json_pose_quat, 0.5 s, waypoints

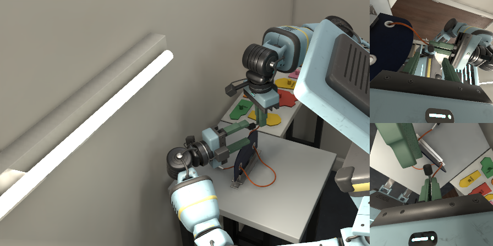R 483 -31 172, -2 -4 -100, 82 -58 1, 5. L 507 34 168, -53 -85 5, 2 5 100, 57. Base. Camera 123 891 969, 44 -65 -63, -86 -50 -9
{"right": {"position": [0.483, -0.031, 0.172], "rotation": [0.014, 0.888, 0.458, -0.019], "gripper": 0.005}, "left": {"position": [0.507, 0.034, 0.168], "rotation": [0.697, 0.661, -0.195, -0.197], "gripper": 0.057}, "base": [0.000, 0.000, 0.000]}

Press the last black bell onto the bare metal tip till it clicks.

{"right": {"position": [0.575, -0.032, 0.121], "rotation": [0.005, 0.982, 0.184, 0.047], "gripper": 0.000}, "left": {"position": [0.513, 0.090, 0.198], "rotation": [0.697, 0.662, -0.195, -0.197], "gripper": 0.070}}
